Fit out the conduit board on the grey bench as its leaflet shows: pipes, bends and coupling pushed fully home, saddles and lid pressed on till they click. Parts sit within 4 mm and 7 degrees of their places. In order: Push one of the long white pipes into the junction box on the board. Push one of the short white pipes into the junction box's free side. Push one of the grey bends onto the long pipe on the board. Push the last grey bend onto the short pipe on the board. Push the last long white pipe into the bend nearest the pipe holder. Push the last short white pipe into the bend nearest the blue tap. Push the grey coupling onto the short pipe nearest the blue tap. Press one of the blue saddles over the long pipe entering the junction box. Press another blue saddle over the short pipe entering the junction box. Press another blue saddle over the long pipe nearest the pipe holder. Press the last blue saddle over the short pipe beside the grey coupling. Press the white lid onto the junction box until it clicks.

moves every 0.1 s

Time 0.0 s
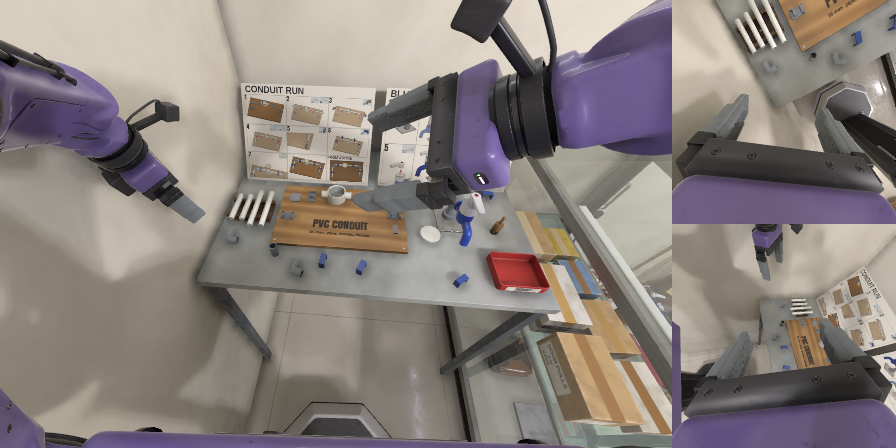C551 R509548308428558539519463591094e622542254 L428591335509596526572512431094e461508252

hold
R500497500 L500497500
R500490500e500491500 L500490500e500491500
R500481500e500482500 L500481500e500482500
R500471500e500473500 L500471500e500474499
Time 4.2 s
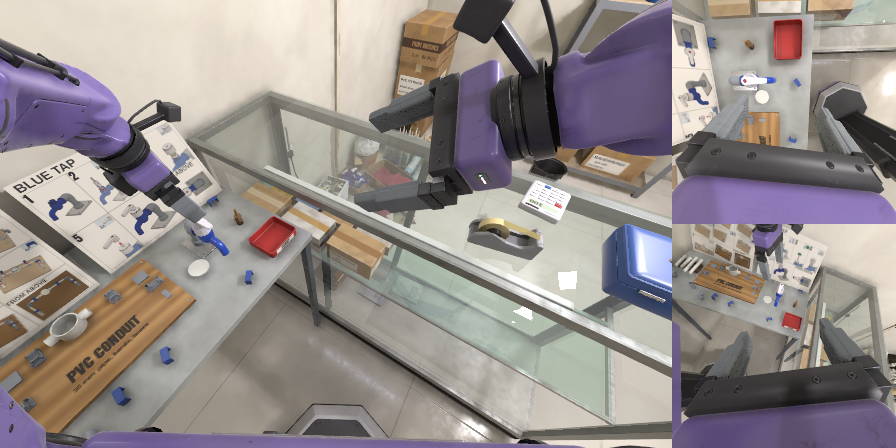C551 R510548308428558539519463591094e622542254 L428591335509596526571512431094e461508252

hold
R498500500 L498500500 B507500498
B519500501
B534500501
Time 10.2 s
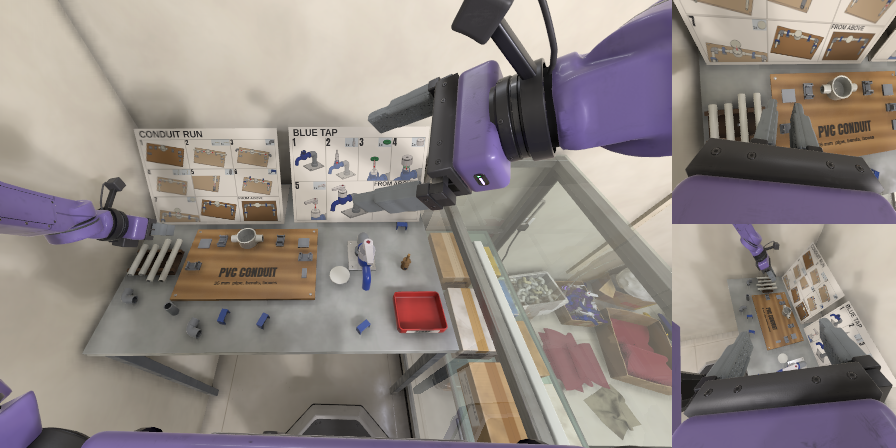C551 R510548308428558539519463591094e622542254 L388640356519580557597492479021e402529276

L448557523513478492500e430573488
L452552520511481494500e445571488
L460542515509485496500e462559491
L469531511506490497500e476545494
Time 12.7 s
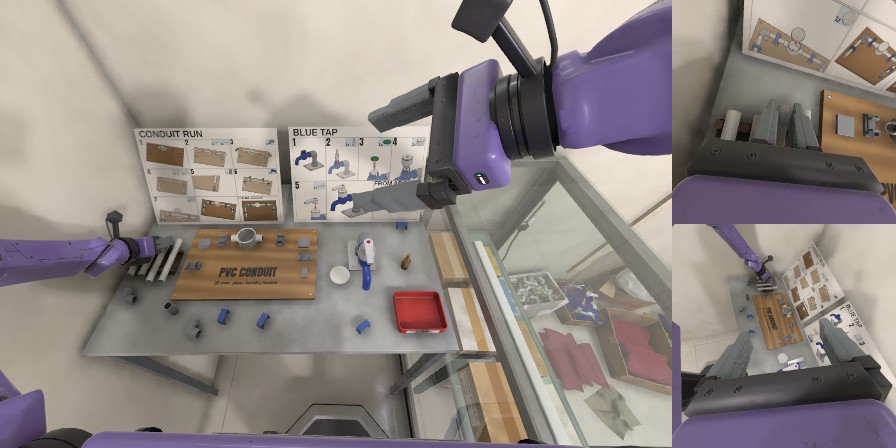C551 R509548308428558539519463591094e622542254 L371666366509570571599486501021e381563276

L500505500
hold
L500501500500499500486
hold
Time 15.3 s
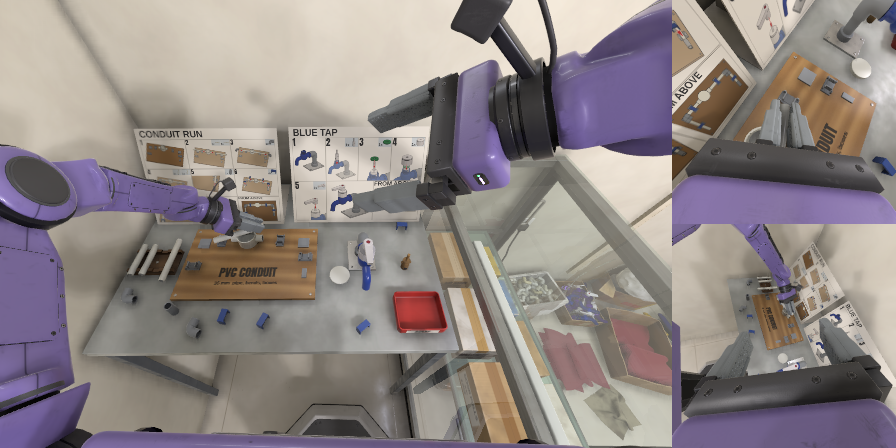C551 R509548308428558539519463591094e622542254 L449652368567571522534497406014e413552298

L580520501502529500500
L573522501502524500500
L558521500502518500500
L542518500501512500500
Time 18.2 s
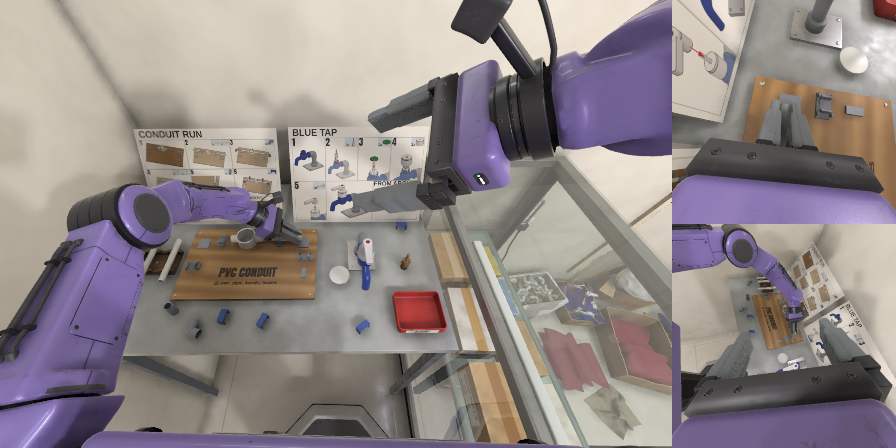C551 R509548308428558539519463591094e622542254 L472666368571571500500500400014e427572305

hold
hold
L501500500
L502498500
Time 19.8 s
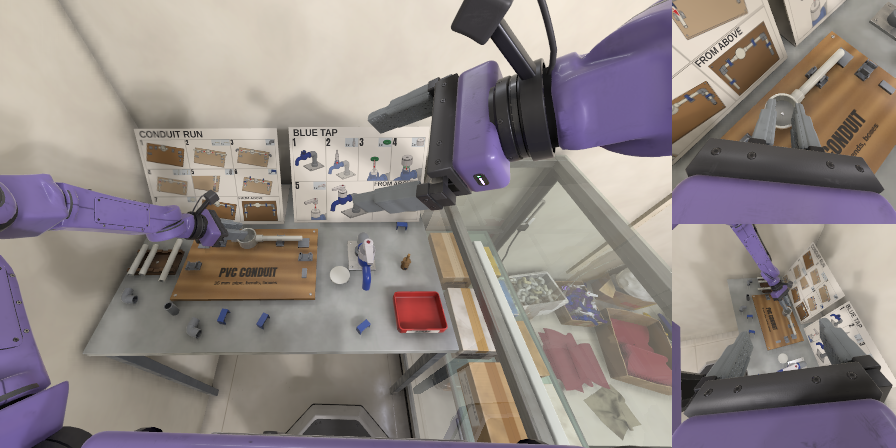C551 R509548308428558539519463591094e622542254 L428655367547573549562512422024e399548289

L411502494502464506500
L411503494501464506500
L411504494500465506500
L412504494500465506500
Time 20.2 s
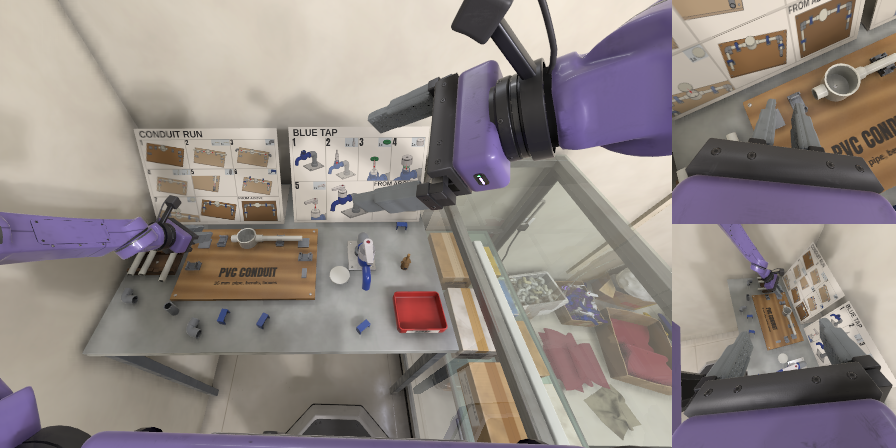C551 R509548308428558539519463591094e622542254 L402656365521574563585517451024e383552275

L411505495499466507500
L410505495499467507500
L412506496499470506500
L418507496499474505500
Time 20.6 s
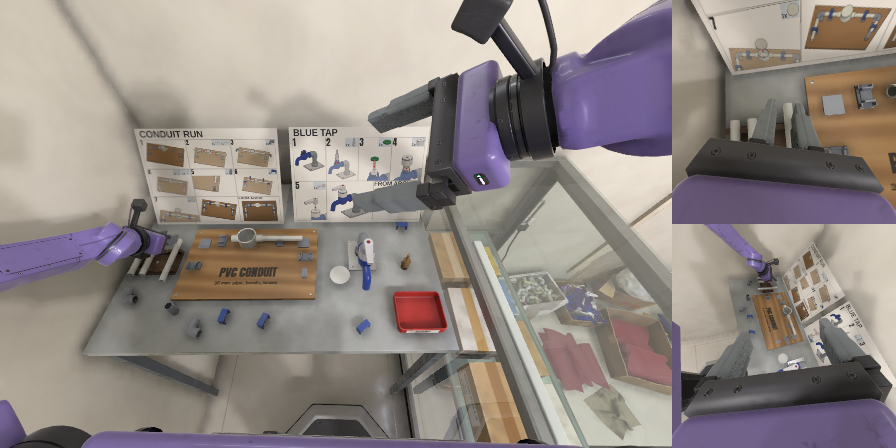C551 R510548308428558539519463591094e622542254 L376658363495576565596522482024e373563263

L434506498500480504500
L450505498500486503500
L469503500
hold
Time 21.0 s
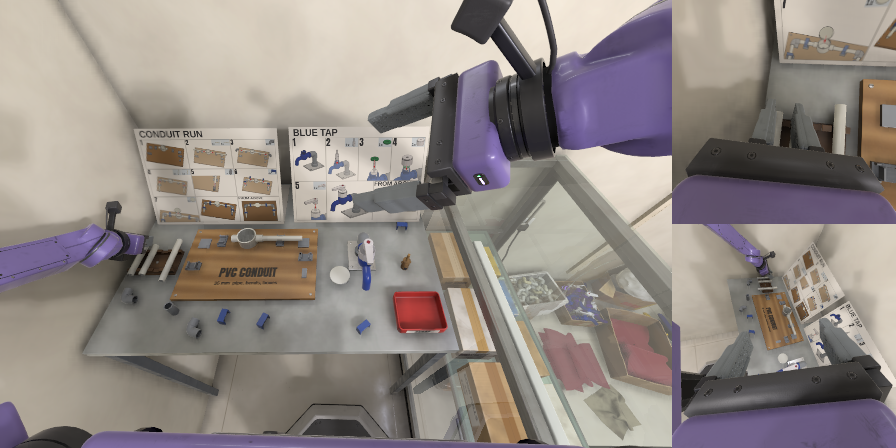C551 R509548308428558539519463591094e622542254 L358660363481576562597525499024e373566263

L494500500
hold
hold
hold
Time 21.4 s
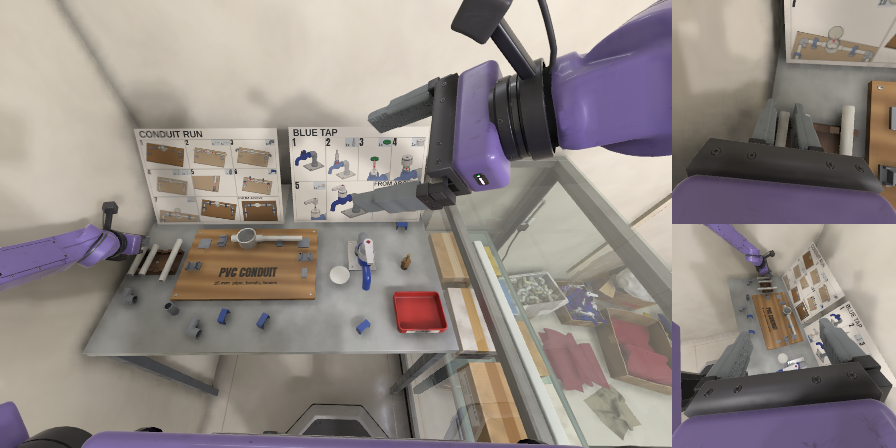C551 R509548308428558539519463591094e622542254 L356660363480576562597526500024e373566263

L498505504500499500500
L497511507
L497516508499499500500
L498518507
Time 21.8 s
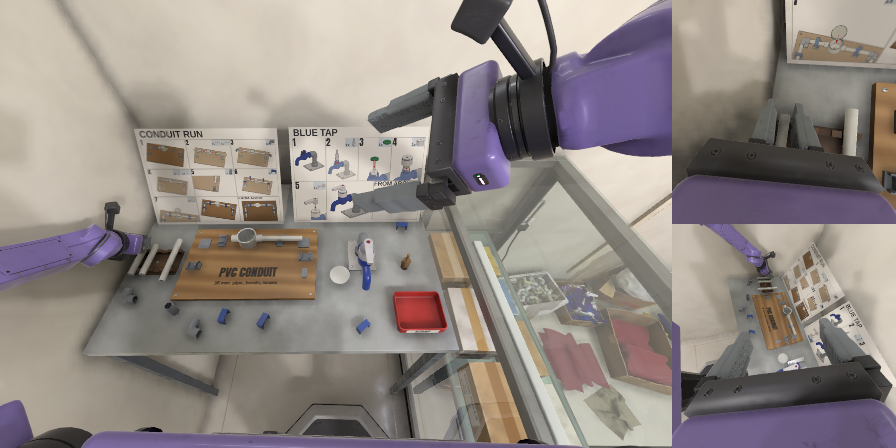C551 R509548308428558539519463591094e622542254 L356662364479576562597526501024e374567266

L499517504
L499515502500499500500
hold
L500505500
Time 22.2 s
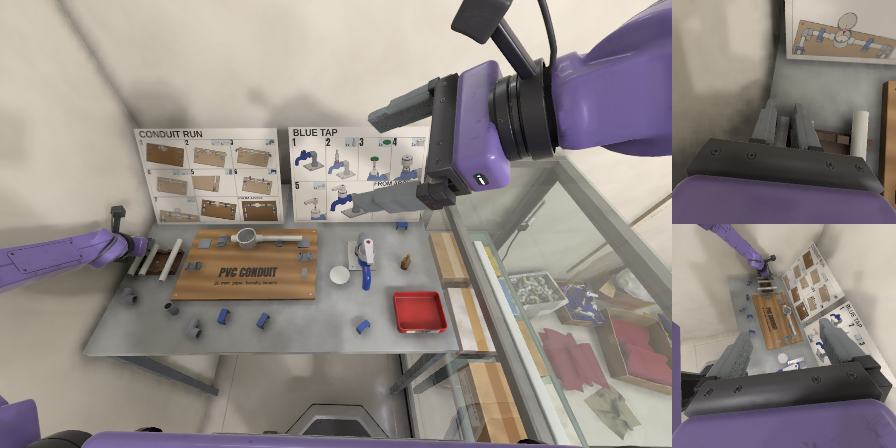C551 R509548308428558539519463591094e622542254 L355667365479576561597526501024e375570269

hold
L500501500500500500483
hold
L500501500
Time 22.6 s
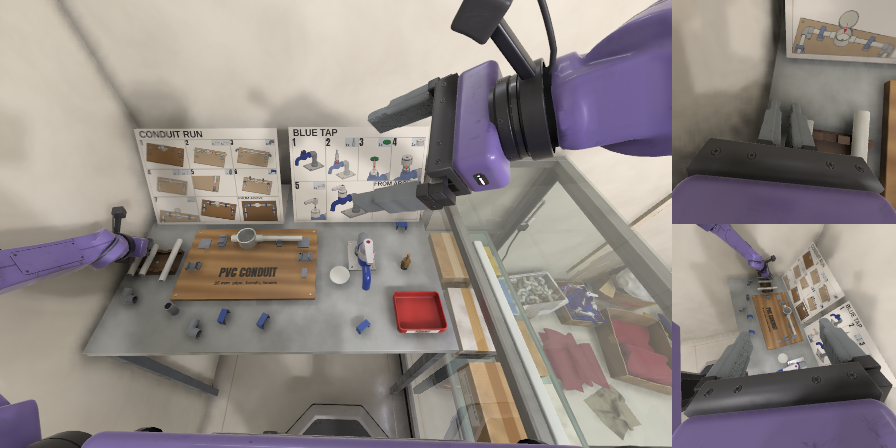C551 R509548308428558539519463591094e622542254 L355668365479576561597526501014e375570269

hold
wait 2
L500492500
L501485500500499500500
L504478501500495499500
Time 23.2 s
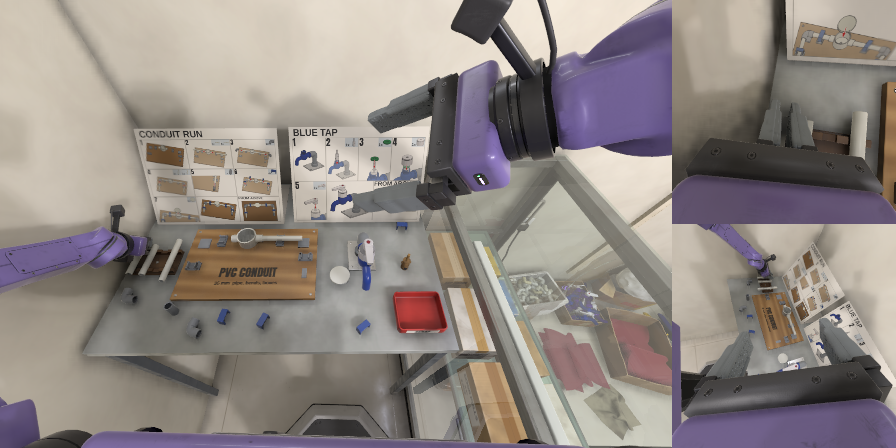C551 R509548308428558539519463591094e622542254 L355665365479576561597526502014e375569268

L509476501500489498500
L515478501500479497500
L521482502501471496500
L525487503502465495500
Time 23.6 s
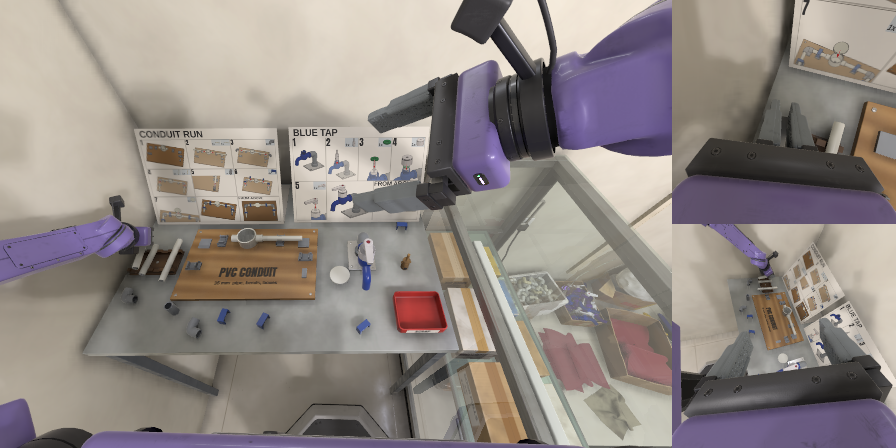C551 R509548308428558539519463591094e622542254 L360659366469577556595522522014e375566268

L527490503502463495500
L529493503503462495500
L529495502503461495500
L530498502504461495500
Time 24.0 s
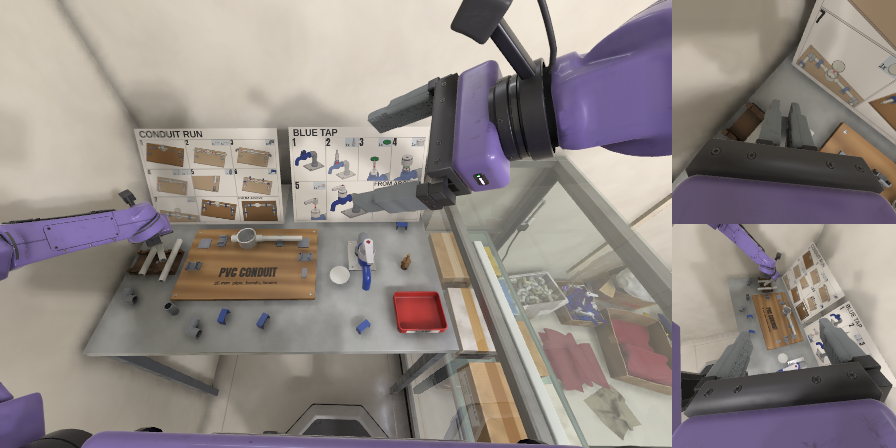C551 R509548308428558539519463591094e622542254 L368657366454578543580516558014e380564275

L530499503504461495500
L531501503505461496500
L531502503505462496500
L533503503505462497500
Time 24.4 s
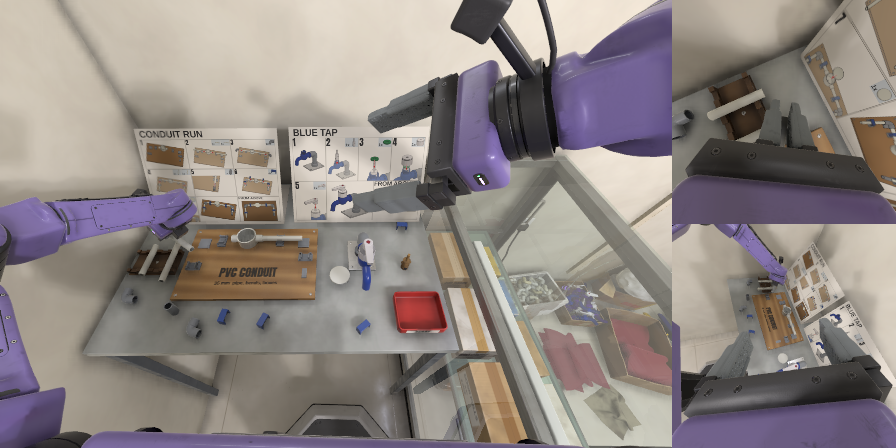C551 R509548308428558539519463591094e622542254 L377657367443578525551509586014e390564286

L533504502506462497500
L534507502506463498500
L533509502506465499500
L530510502504472499500
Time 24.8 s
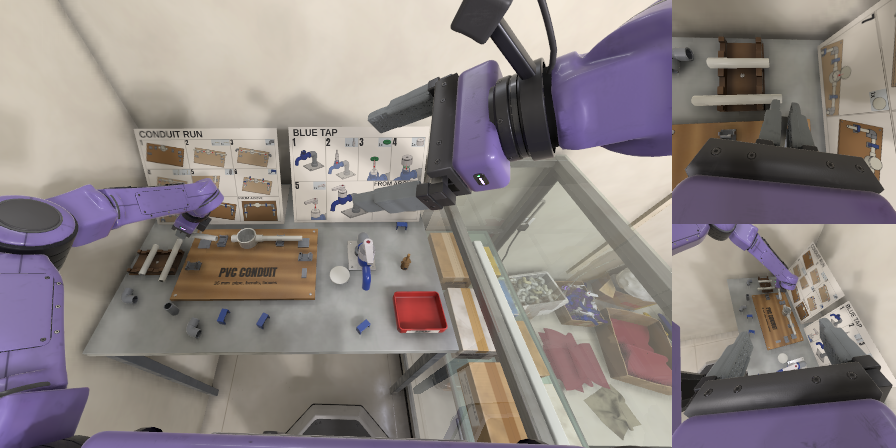C551 R509548308428558539519463591094e622542254 L387659368438579507514502599014e401568296

L525510502503479500500
L517507501502487500500
hold
hold
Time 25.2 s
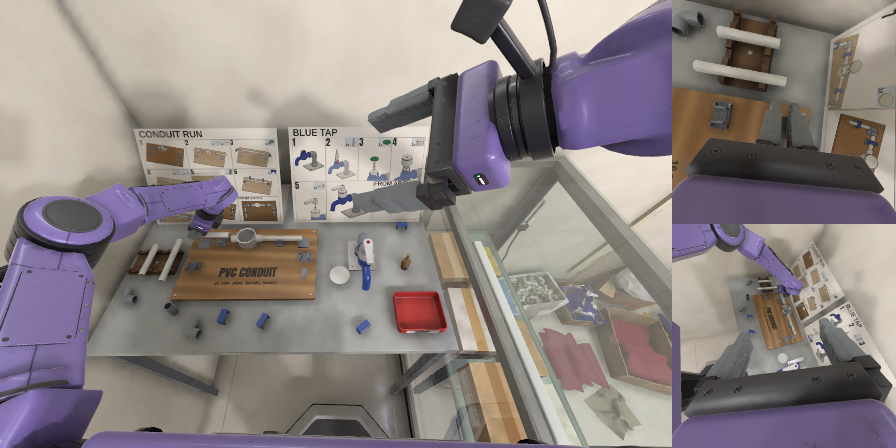C551 R509548308428558539519463591094e622542254 L392661368438579499500500600014e408573300

hold
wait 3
L499500500
hold
hold
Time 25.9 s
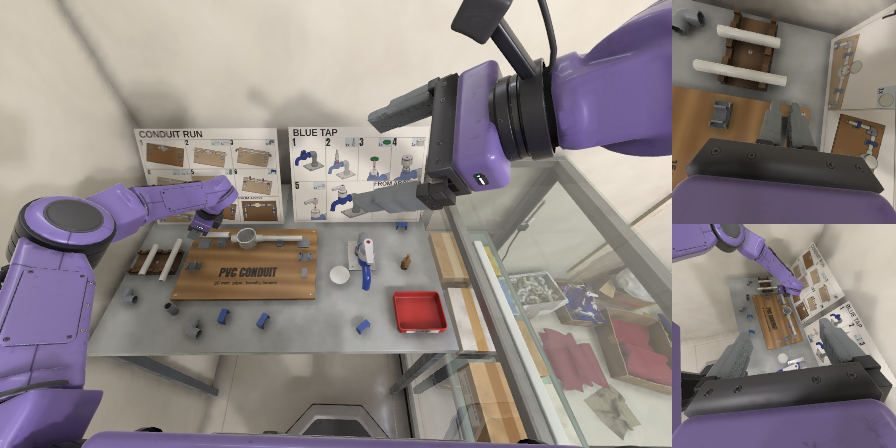C551 R509548308428558539519463591094e622542254 L392661368438579499499500600014e409573300

L498504499
L498508499500500499500
L498511499
L499512499
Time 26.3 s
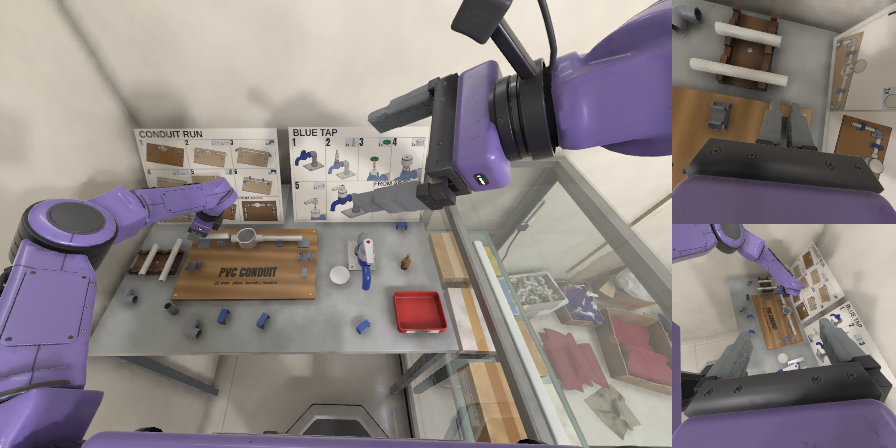C551 R509548308428558539519463591094e622542254 L391663368439579499499500600014e408574300

L500510499
L501508500501500500500
L502505500
L505503500
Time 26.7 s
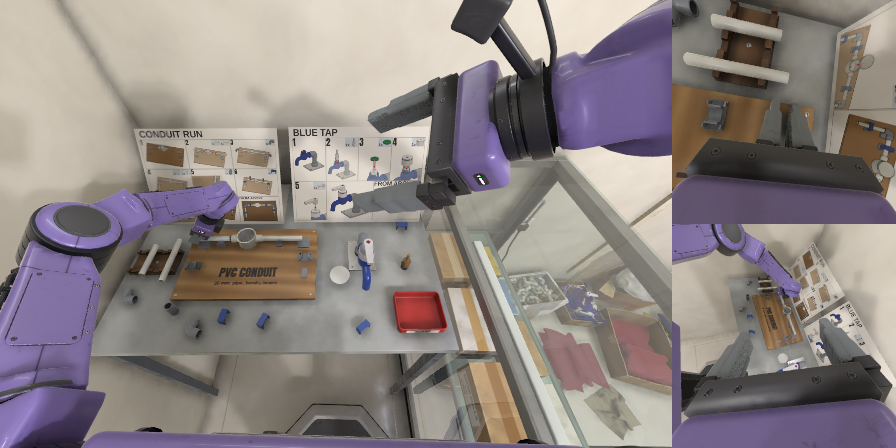C551 R509548308428558539519463591094e622542254 L392666368439579500499500600014e409576300

L508501500
L511500500
L512499500
L512499500
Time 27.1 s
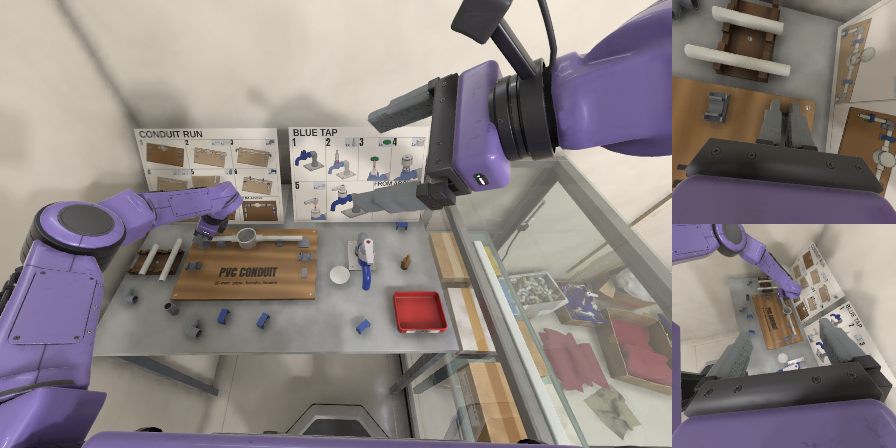C551 R509548308428558539519463591094e622542254 L395666368439579500499499600014e410576301

L512499500
L511500500
L508500500
hold
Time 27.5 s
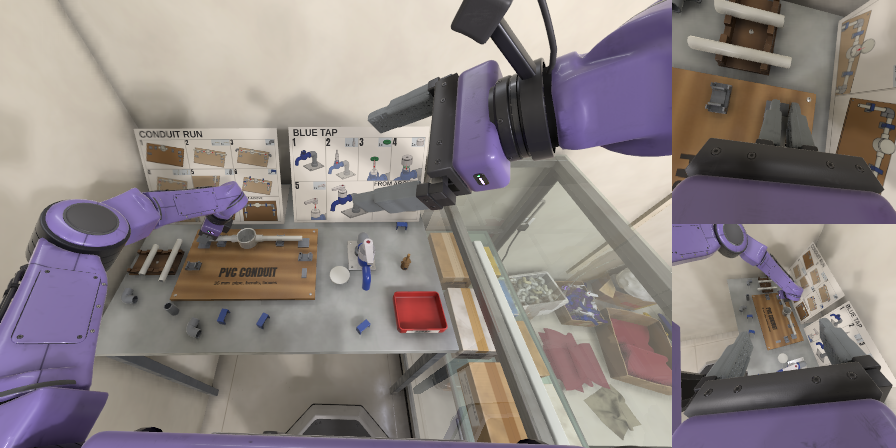C551 R509548308428558539519463591094e622542254 L398666368439579500499499600014e411576301

hold
hold
L501500500500500500513
hold
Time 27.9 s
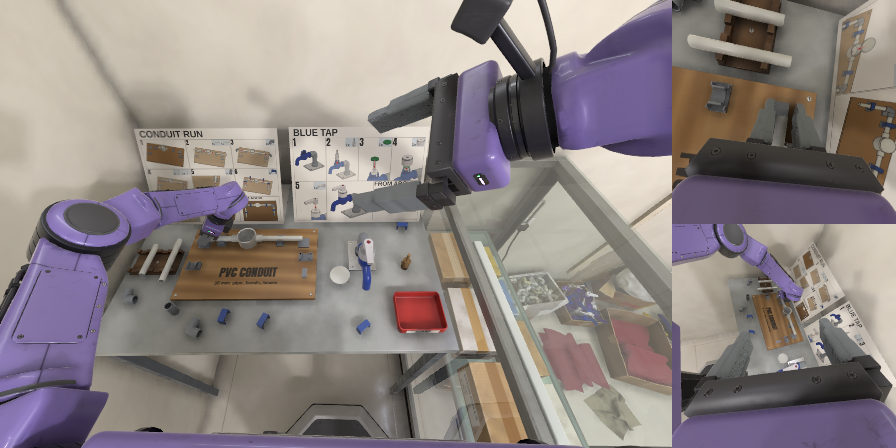C551 R509548308428558539519463591094e622542254 L398666368439579500499499600027e412576301

hold
hold
L500496500
L500488500
L497480496
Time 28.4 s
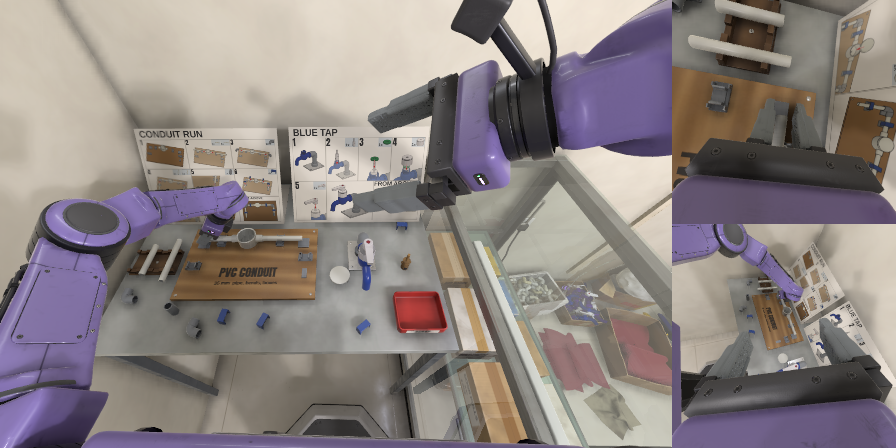C551 R509548308428558539519463591094e622542254 L398665368439579500499499600027e412575301

L492475488500500502500
L483475474500501504506
L472479458500502507500
L464485443499503509503
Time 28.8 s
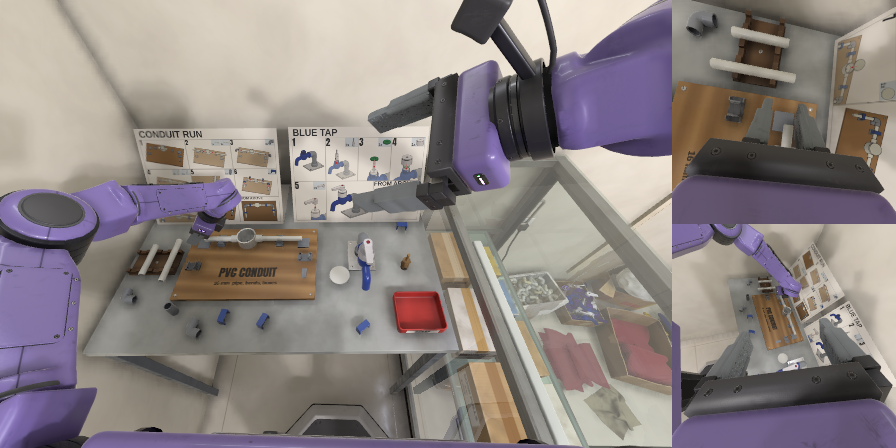C551 R509548308428558539519463591094e622542254 L394658362436577501500499600033e405567298

L458492433499504511500
L456498429499504511500e462474466
L455504427500504511500
L456507429500503510500
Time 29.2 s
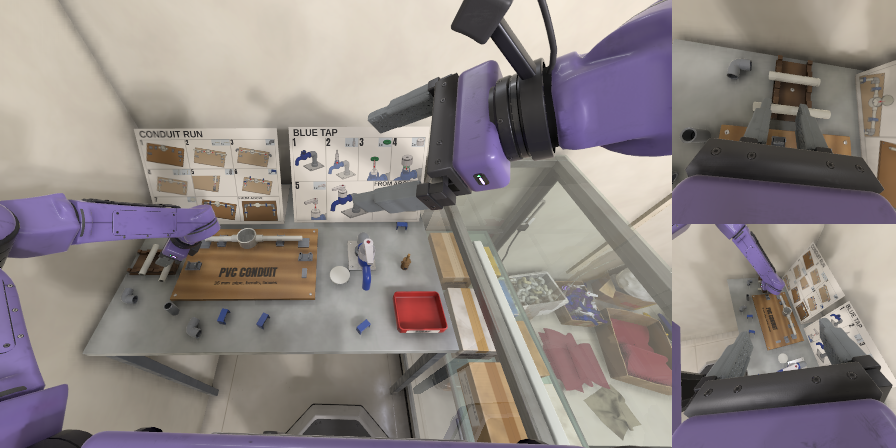C551 R509548308428558539519463591094e622542254 L381656343428569504505499600036e392559288

L459511433500502509500
L465512443500502508500
L473512455
L482509470
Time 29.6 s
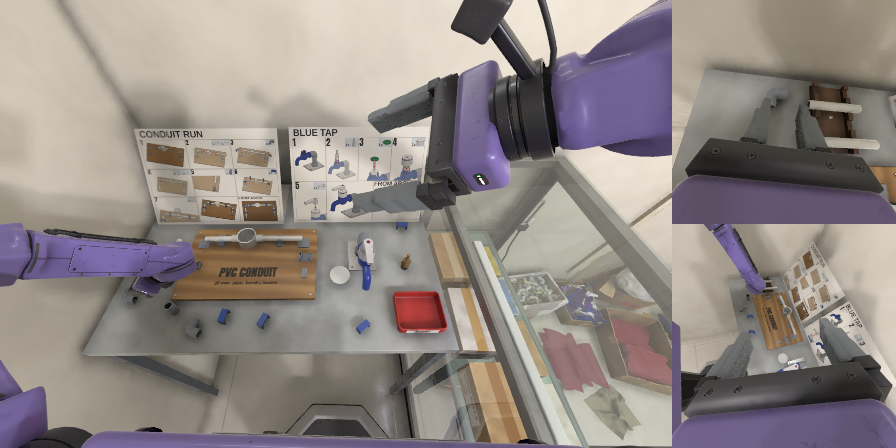C551 R509548308428558539519463591094e622542254 L370659324423563506508499600036e384557279

hold
L496502493
hold
hold
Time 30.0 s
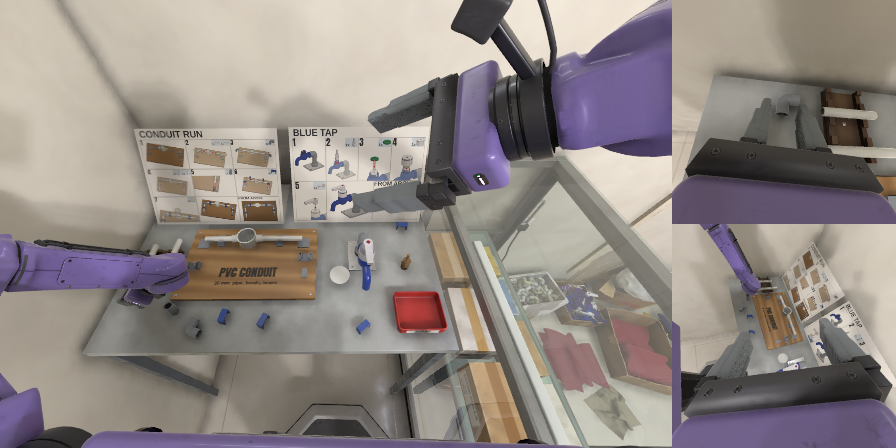C551 R509548308428558539519463591094e622542254 L367661320422562506508500600036e383558277

L500500499
hold
L496503500500499501500
L488508501500496501500
L483515502500495501500
L482521502500494501500
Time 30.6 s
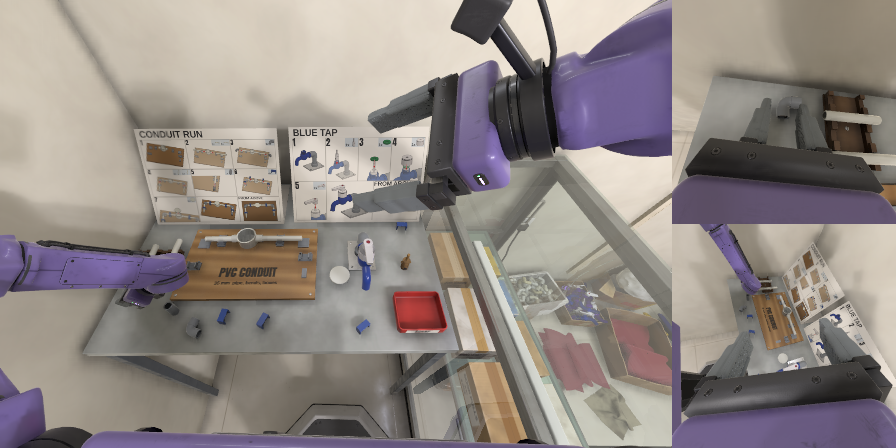C551 R509548308428558539519463591094e622542254 L365662320421561504505500600036e383559278

L486523501
L491521501
L496516500500499500500
hold
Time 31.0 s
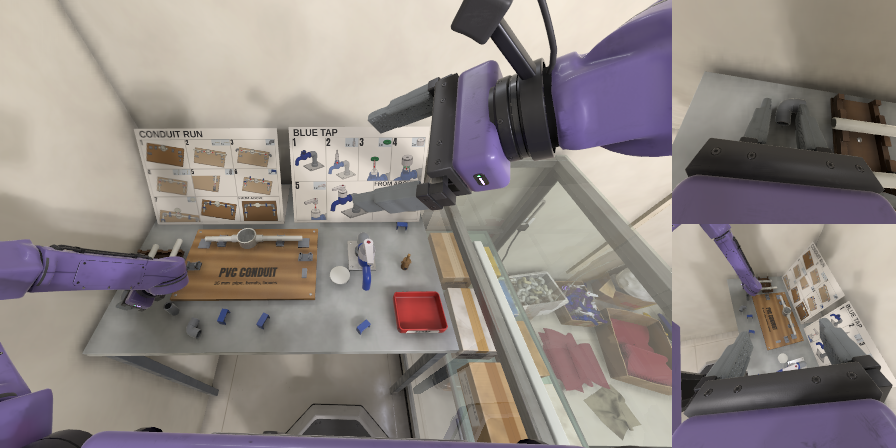C551 R510548308428558539519463591094e622542254 L361669321421561501501500600036e384565280

hold
hold
L500500500500500500474
hold
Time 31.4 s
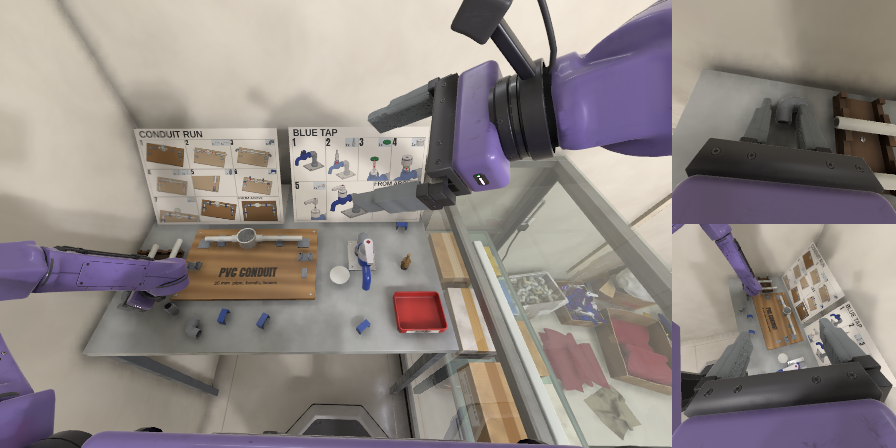C551 R509548308428558539519463591094e622542254 L361670321421561501501500600027e384565280

hold
hold
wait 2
L500492500
L501483500500501500500
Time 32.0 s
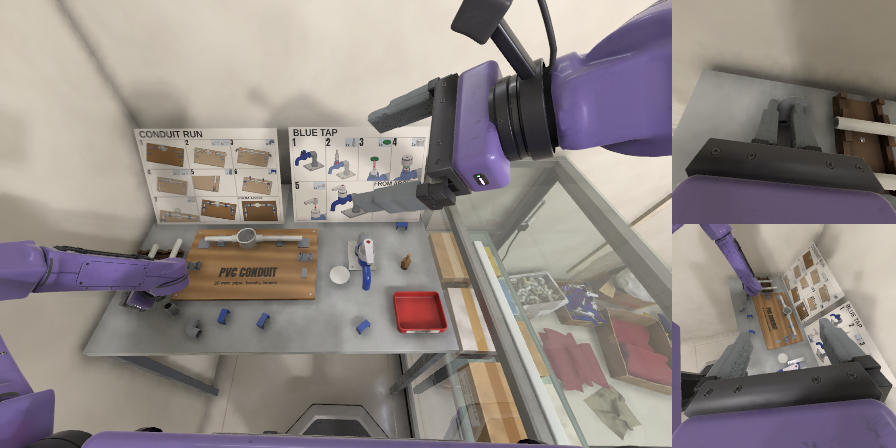C551 R509548308428558539519463591094e622542254 L361669321421561501501500600020e384565280

L507474503500506500500
L515469505500513500500
L526469510500522500500
L535471513500530500500
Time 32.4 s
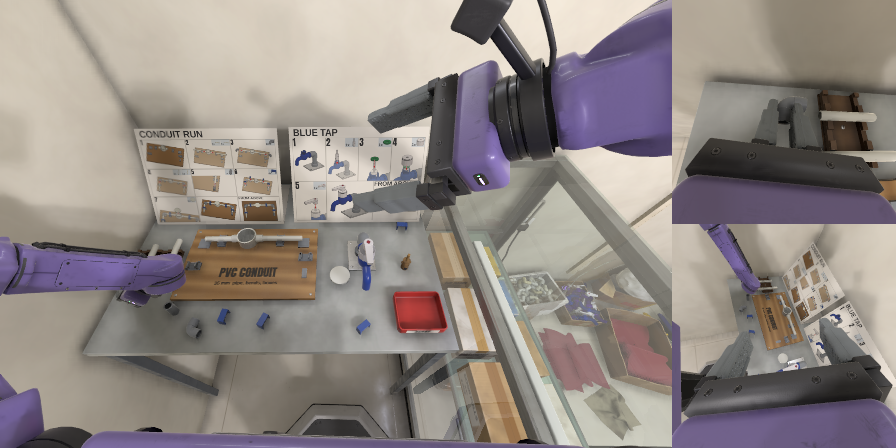C551 R509548308428558539519463591094e622542254 L366660322422561512515500599020e382559276

L542476516500536500500
L545480518499539500500e504474492
L547484519500540500500
L548487519500541500500
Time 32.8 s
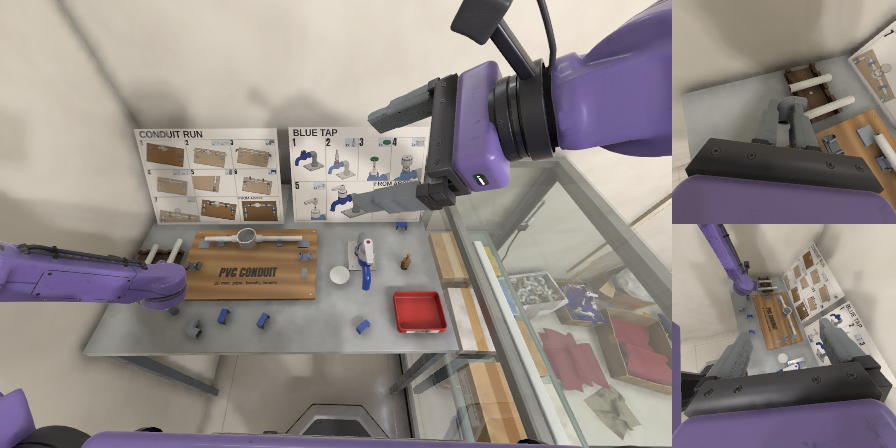C551 R509548308428558539519463591094e622542254 L379654328433561542553500585020e383551274

L548489519500541500500
L549491519500541500500
L549493520500541500500
L549494520500541500500e498492491
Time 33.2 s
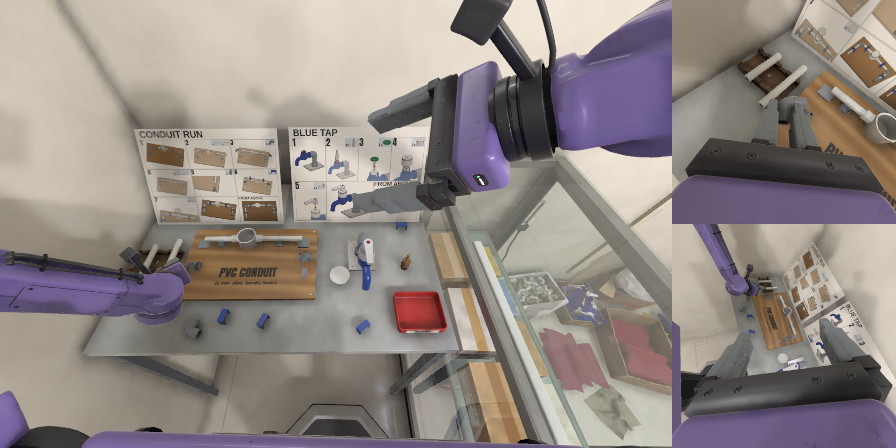C551 R509548308428558539519463591094e622542254 L394651334456561566583501555020e383547271

L549496520500541500500e497494491
L550496519500541500500
L550498519500541500500
L550498520500541499500
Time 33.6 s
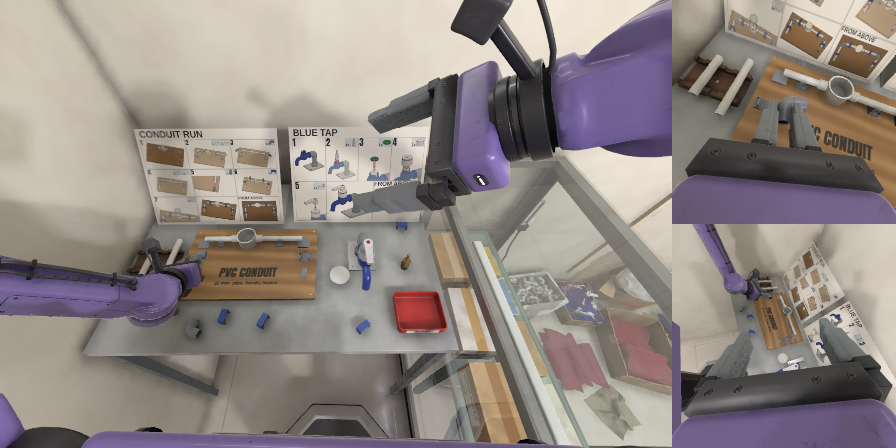C551 R509548308428558539519463591094e622542254 L409650340487561578599501515020e382545269

L550500520500541499500
L551500521500541499500
L551501521500541500500
L552502521499541500500
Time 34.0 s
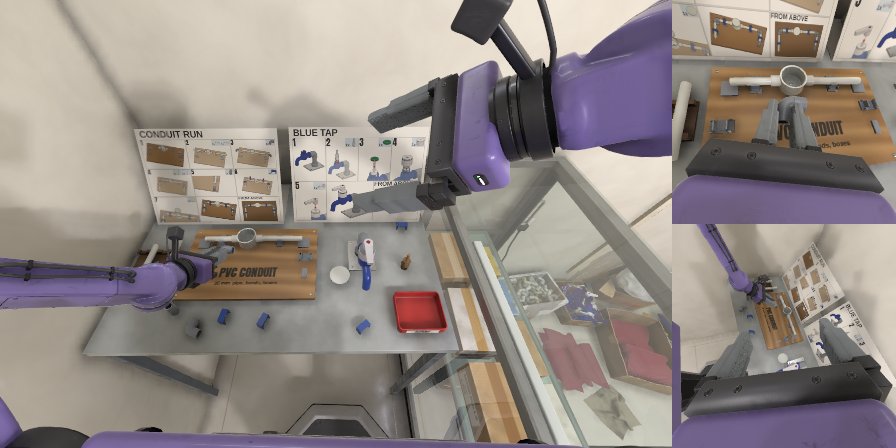C551 R509548308428558539519463591094e622542254 L425650346521561576596501473020e379549267

L553503521499542500500
L553504521499541499500
L548505520500539500500
L542505519500535500500
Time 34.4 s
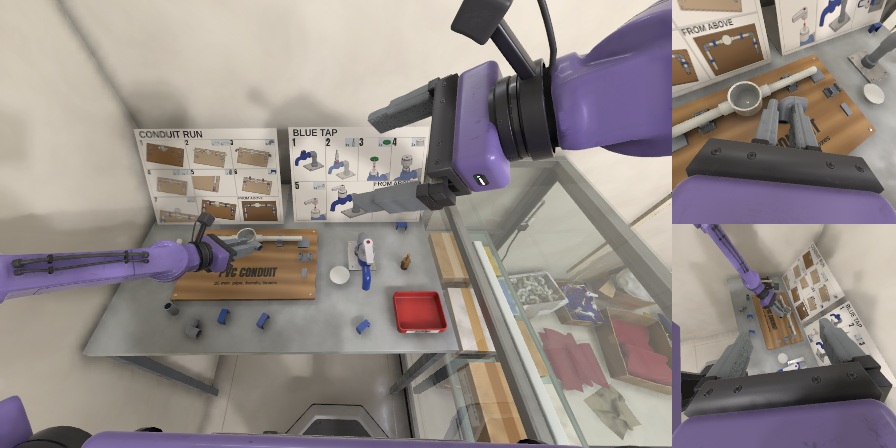C551 R509548308428558539519463591094e622542254 L442652352551562559576500435020e376561268

L540506520500534500500
L543507522500535500500
L550509524500538499500
L557511525500540498500
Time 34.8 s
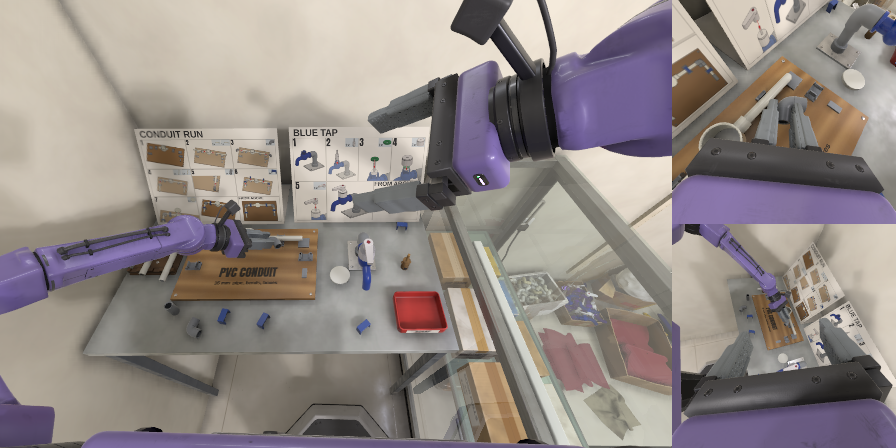C551 R510548308428558539519463591094e622542254 L456655359568563536546501411020e379577275

L562515526500539498500
L563518525500537498500
L558519522500531499500
L547517517500523499500
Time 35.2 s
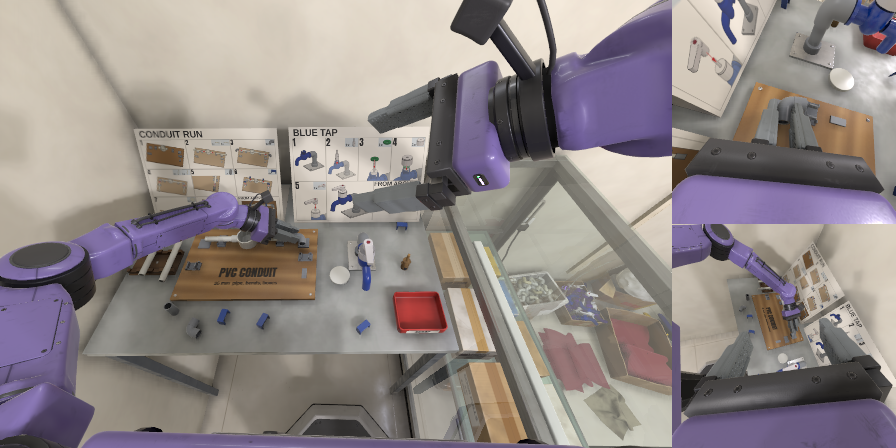C551 R509548308428558539519463591094e622542254 L474660366578562507510499400020e397587292

L532513511501514499500
L518508506501507500500
hold
L503503501500501500500
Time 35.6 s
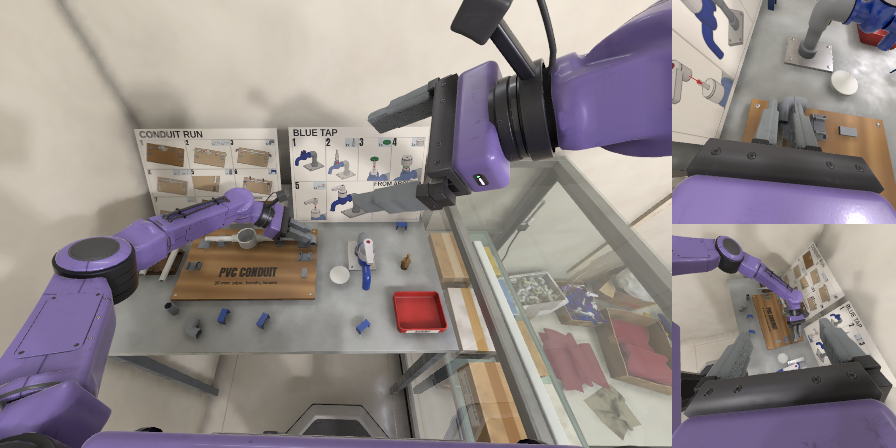C551 R509548308428558539519463591094e622542254 L480663368579562500500500400020e409592298

hold
hold
hold
L499503501
L499506502
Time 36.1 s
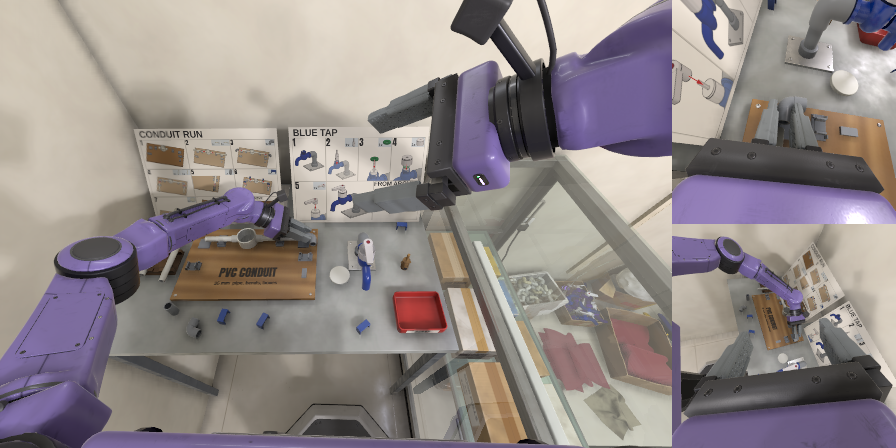C551 R509548308428558539519463591094e622542254 L480663368579562500500500400020e409592298

L499508502
L500508501
L498506500
L495503500
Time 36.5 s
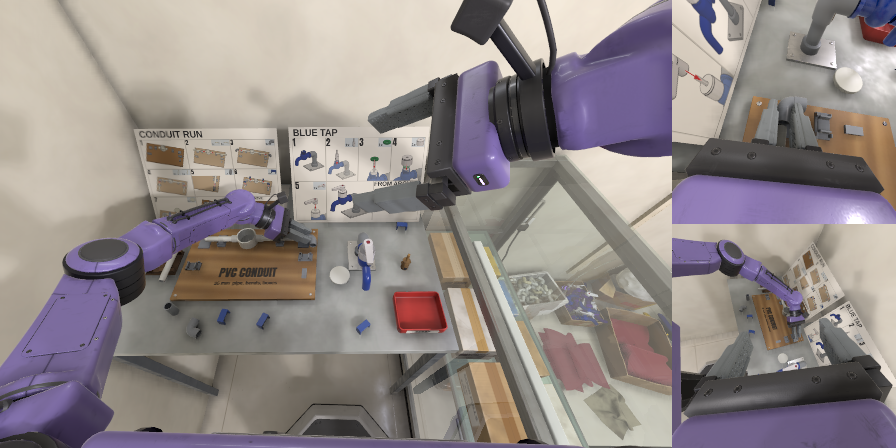C551 R509548308428558539519463591094e622542254 L480665369579562500500500400020e411594298

L492501500
L489500500
L488500500
L488500500
